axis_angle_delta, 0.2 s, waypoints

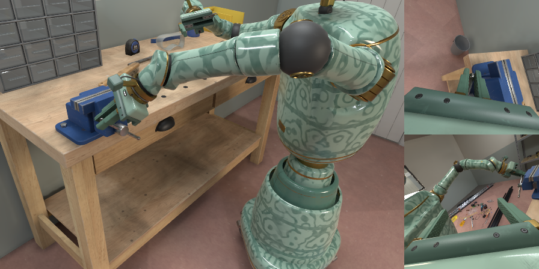R 446 -154 1110, -8 99 -7, 96 6 -26, 110. L 730 224 973, 73 -10 -68, 26 -87 41, 12. Camera 593 879 1359, -14 -83 -54, -99 12 7

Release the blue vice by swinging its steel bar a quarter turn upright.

right position: 0.0 0.0 0.0; rotation: 0.02 -0.98 -0.20 0.1
left position: -0.7 -0.8 1.0; rotation: 0.71 -0.10 -0.70 6.4; gripper: 0.0
